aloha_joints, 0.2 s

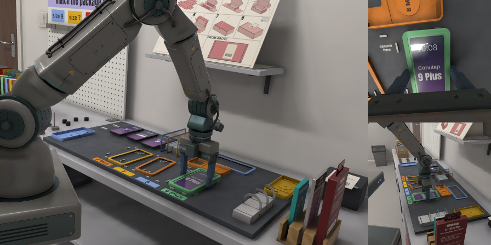R joints 24 39 31 113 -32 36 3, 531 3 799, 2 1 -100, 41 -91 0, 84. Torso joints 453. Base. Camera 16 -801 1223, 48 84 -26, 88 -47 9
[0.424, 0.675, 0.540, 1.964, -0.555, 0.635, 0.050, 0.76, 0.453, 0.000, 0.000, 0.000]

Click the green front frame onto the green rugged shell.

[0.427, 0.668, 0.544, 1.964, -0.547, 0.644, 0.045, 0.68, 0.453, 0.000, 0.000, 0.000]
